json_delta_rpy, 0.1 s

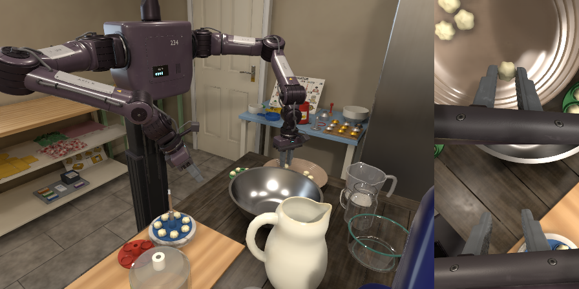R 438 -121 155, 27 46 -85, 87 -50 1, 35. L 500 294 61, 1 1 -100, -35 -94 -1, 21. Base. Camera 1023 -602 618, -65 63 -43, 70 72 0

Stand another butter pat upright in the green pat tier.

{"right": {"position": {"x": 0.2, "y": -0.4, "z": -0.1}}, "left": {"position": {"x": -12.7, "y": -19.8, "z": -0.6}, "rotation": {"roll": 0.1, "pitch": 0.5, "yaw": -4.0}, "grip": 0.18}}
